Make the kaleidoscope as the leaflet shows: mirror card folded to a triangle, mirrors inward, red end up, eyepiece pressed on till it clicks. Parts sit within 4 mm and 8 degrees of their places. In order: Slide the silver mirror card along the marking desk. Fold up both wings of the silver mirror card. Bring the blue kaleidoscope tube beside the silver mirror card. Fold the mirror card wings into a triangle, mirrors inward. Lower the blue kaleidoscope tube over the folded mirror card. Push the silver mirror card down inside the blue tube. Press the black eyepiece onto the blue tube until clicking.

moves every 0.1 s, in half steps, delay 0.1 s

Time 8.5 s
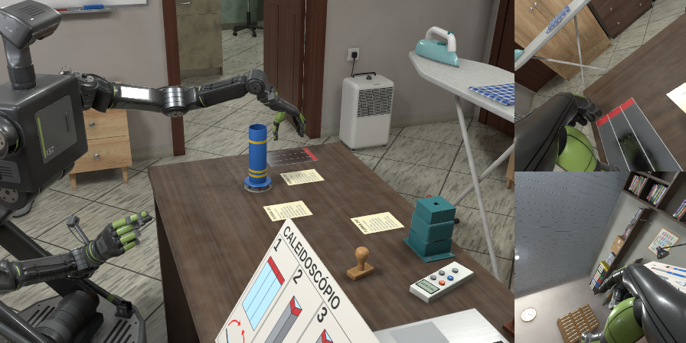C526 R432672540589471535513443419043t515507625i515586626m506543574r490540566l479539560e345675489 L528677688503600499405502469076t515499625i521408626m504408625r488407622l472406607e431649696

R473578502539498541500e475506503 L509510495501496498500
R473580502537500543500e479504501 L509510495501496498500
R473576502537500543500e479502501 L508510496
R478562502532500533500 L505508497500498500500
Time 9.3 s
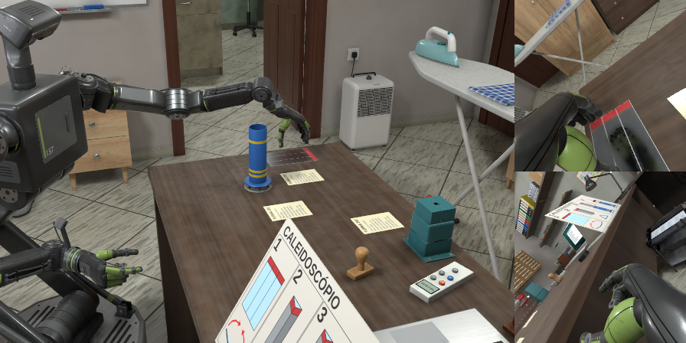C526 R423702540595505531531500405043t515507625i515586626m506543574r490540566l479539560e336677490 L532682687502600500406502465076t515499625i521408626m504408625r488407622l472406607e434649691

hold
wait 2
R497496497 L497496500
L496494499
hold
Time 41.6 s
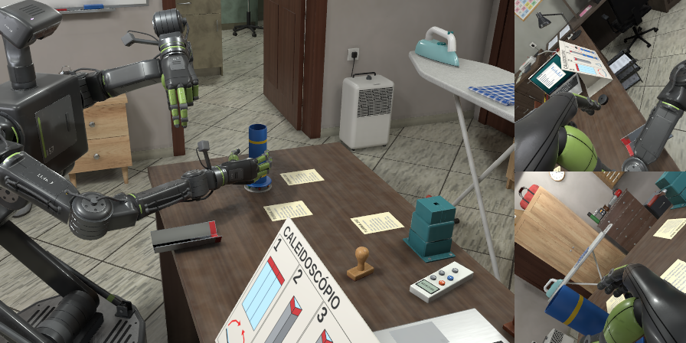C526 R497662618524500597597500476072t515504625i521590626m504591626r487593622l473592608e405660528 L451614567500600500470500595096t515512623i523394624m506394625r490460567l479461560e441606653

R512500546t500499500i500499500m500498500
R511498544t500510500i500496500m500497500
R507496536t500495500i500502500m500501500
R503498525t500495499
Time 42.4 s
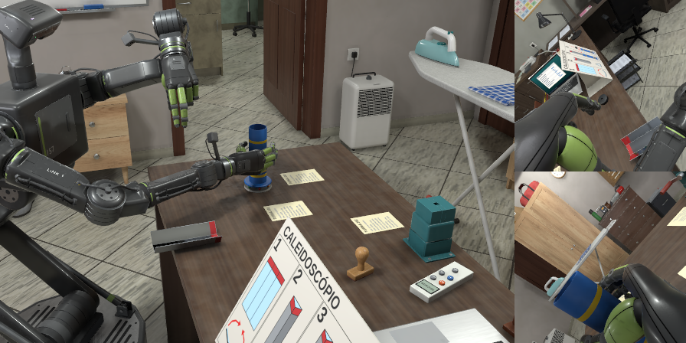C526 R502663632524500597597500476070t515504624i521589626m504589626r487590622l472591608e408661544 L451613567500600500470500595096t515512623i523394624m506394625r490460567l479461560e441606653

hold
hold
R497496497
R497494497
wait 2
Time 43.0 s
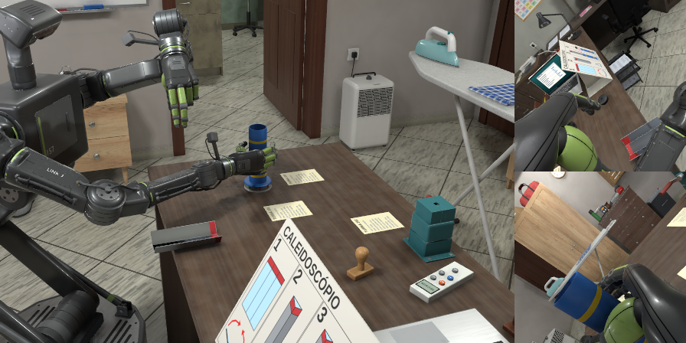C526 R502662632524500597597500476070t515504624i521589626m504589626r487590622l472591608e408660543 L451614567500600500470500595096t515512623i523394624m506394625r490460567l479461560e441606654

hold
Rt500502500i500501500m500499500r500499500l500499500
Rt500505500i500498500m500495500r500495500l500495501
Rt500505500r500495500l500494501
Rt500505500m500495500r500495500l500494500
Rt500505500i500497500m500495500r500495500l500496500
Rt500505500m500495500r500495500l500496500
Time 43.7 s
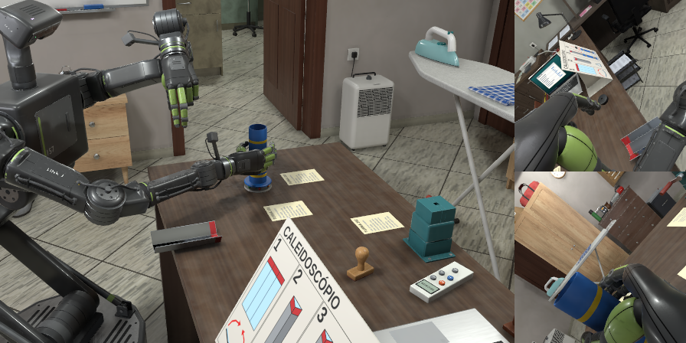C526 R502662632524500597597500476061t515509624i521587626m504584626r487585622l472584610e408660543 L451614567500600500470500595096t515512623i523394624m506394625r490460567l479461560e441606654

Rt500504500m500495500r500495500l500495500
Rt500504500i500497500m500495500r500495500
Rt500504500m500494500r500495500l500496500
Rt500499500i500497500m500494500r501500500l500495500
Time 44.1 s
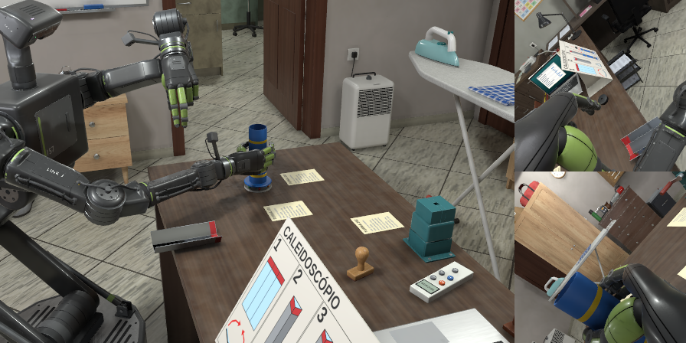C526 R502662632524500597597500476051t515514624i521583626m504577626r487578622l472578609e408660543 L451613567500600500470500595096t515512623i523394624m506394625r490460567l479461560e441606654

Ri500496500m500500499r500501500
Ri500496499l500501500
Ri500495500
Ri500495500
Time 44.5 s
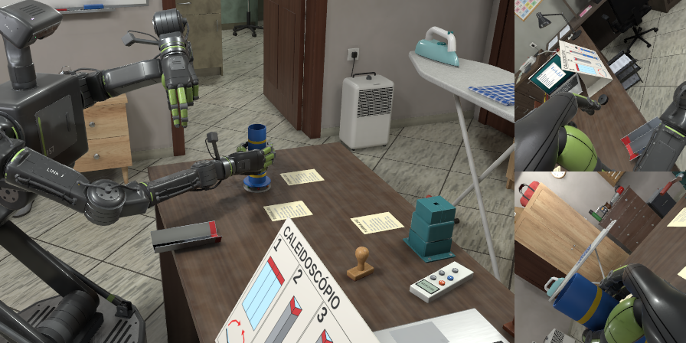C526 R502662632524500597597500476051t515512624i521578625m504577625r487578622l472577609e408660543 L451613567500600500470500595096t515512623i523394624m506394625r490460567l479461560e441606654

Ri500495500
Ri500494500
Rt500510499i500496499m500498500r500499500
Rt501524496i500490498m500495499r500497500l500499500
Rt503536491i499483495m500492498r500495499
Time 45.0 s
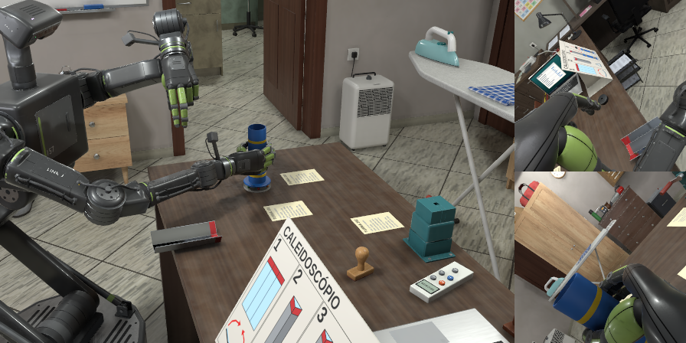C526 R502662632524500597597500476046t515514624i521575626m504576625r487578622l472577609e408660543 L451614567500600500470500595096t515512623i523394624m506394625r490460567l479461560e441606654

Rt503535491i499480495m500491498r500495499l500498500
Rt503535490i499478494m500489497r500495499
R497490497i500478494l501497500
R497476497t502534490e512472489
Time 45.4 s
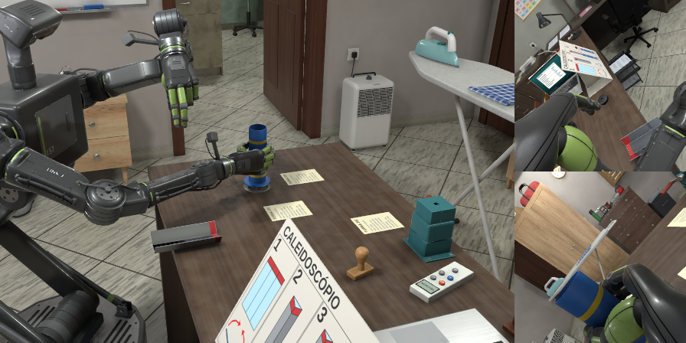C526 R502662632524500597597500476042t516518624i521574625m504575625r487576621l472577609e408660543 L451614567500600500470500595096t515512623i523394624m506394625r490460567l479461560e441606654

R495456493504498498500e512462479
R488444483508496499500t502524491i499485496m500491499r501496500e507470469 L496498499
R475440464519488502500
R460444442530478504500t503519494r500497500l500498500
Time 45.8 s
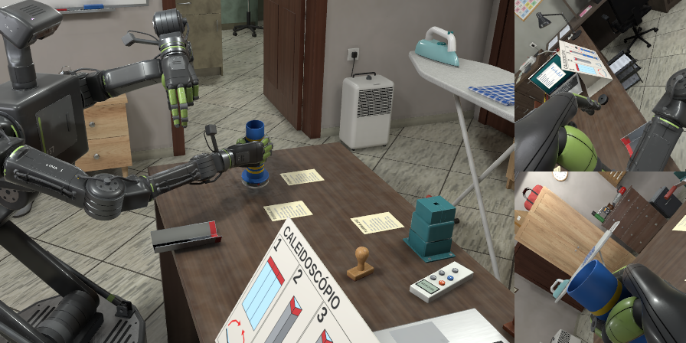C526 R500653629522495597598501478012t515535620i521562622m504563622r488571621l473575609e410654538 L451614567500600500470500595096t515512623i523394624m506394625r490460567l479461560e441606653

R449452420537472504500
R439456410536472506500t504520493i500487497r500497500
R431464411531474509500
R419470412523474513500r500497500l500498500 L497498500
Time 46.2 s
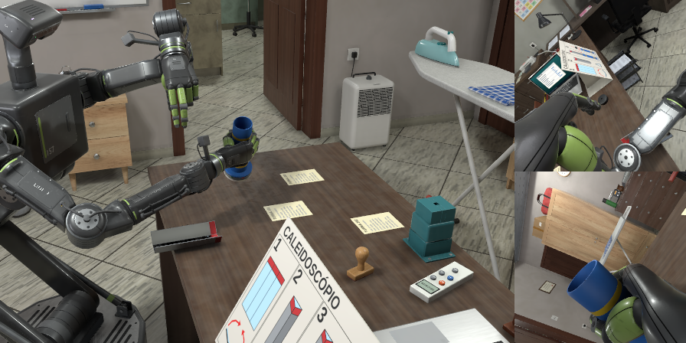C526 R488642612504471596600510498013t515534621i521562623m504561622r488568621l473575609e401668528 L451614567500600500470500595096t515512623i523394624m506394625r490460567l479461560e441606654

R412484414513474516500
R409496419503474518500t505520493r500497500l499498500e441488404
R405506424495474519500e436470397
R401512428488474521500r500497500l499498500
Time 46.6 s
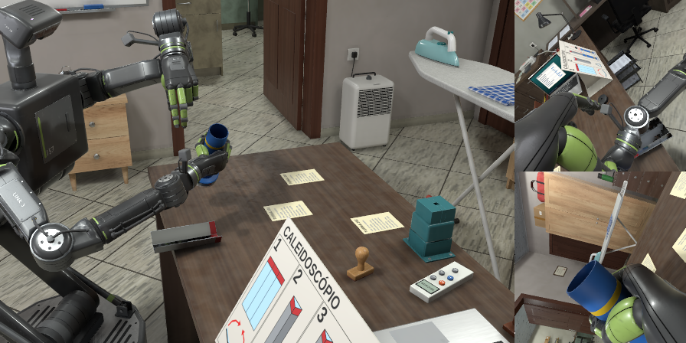C526 R469640593492464593596522517013t515534621i521562623m504561622r488565621l472574609e388669508 L451614567500600500470500595096t515512623i523394624m506394625r490460567l479461560e441606654

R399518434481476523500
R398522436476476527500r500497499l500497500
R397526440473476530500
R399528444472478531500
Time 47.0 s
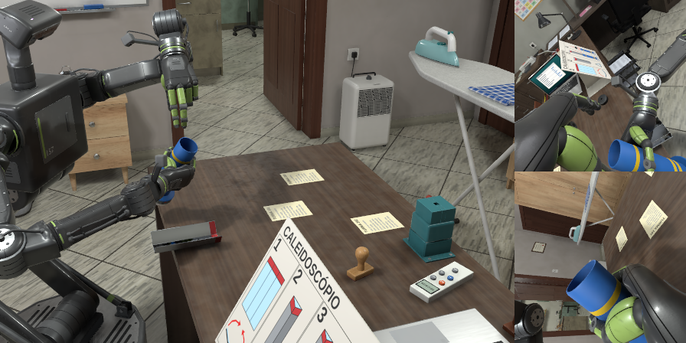C526 R447645578481475595586543528013t515534621i521562623m504561622r488561620l472573609e372658488 L451614567500600500470500595096t515512623i523394624m506394625r490460567l479461560e441606654

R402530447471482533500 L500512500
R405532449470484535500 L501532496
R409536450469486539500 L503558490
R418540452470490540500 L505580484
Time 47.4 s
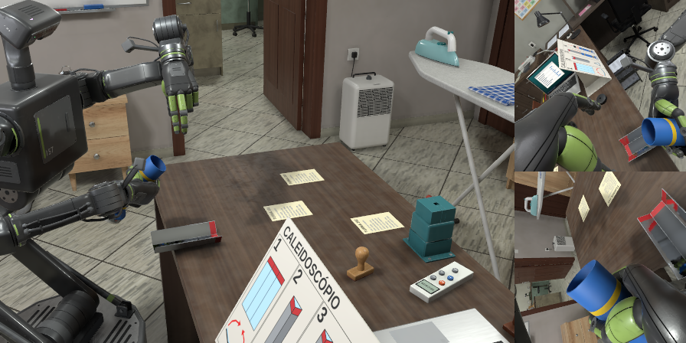C526 R425653567474490596568569526013t516533621i521562623m504561622r488561620l472573609e356645477 L451619565500600500470500595096t515512623i523394624m506394625r490460567l479461560e442608654

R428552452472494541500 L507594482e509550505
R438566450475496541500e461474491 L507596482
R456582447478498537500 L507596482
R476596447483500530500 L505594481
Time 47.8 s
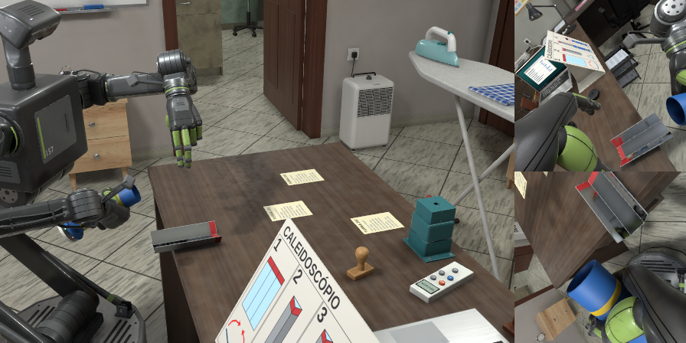C526 R410666555472501596543590512013t516533621i521562623m504561622r488561620l472573609e344638473 L453639561500600500470500595096t515512623i523394624m506394625r490460567l479461560e444619654

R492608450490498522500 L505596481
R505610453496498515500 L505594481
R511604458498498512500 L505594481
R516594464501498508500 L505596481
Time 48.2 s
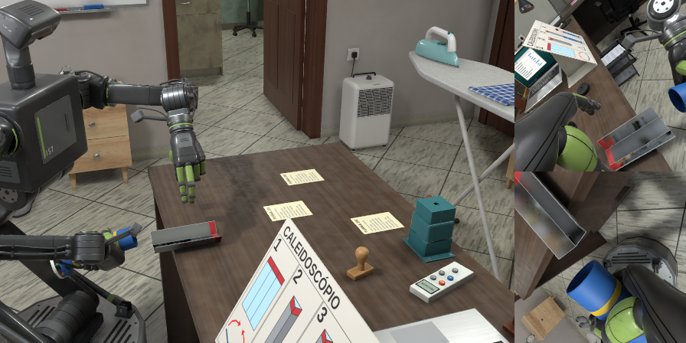C526 R409690544471502596529596507013t516533621i521562623m504561622r488561620l472573609e345642474 L454661556500600500470500595096t515512623i523394624m506394625r490460567l479461560e444631653

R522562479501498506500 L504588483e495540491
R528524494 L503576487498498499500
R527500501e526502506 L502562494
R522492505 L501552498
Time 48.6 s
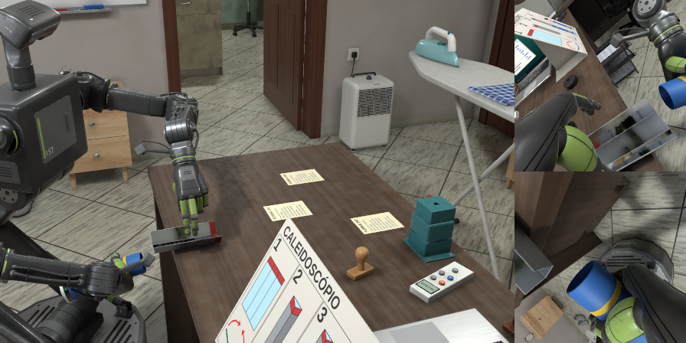C526 R415701539470499595525596509013t516533621i521562623m504561622r488561620l472573609e352649477 L455680552500600500469500595096t515512623i523394624m506394625r490460567l479461560e443640651

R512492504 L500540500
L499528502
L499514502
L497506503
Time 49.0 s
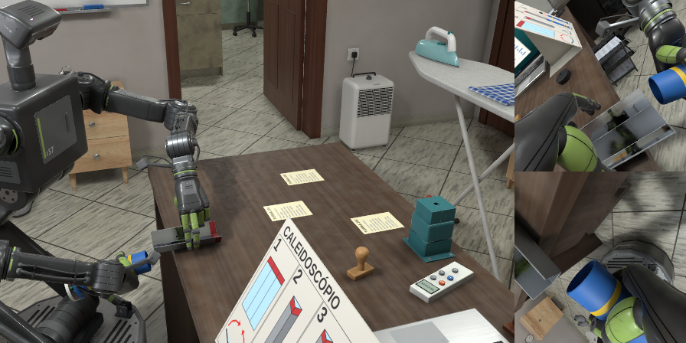C526 R417701540470500595526596508013t516533621i521562623m504561622r488561620l472573609e354649477 L456688552500600500469500595096t515512623i523394624m506394625r490460567l479461560e442646651

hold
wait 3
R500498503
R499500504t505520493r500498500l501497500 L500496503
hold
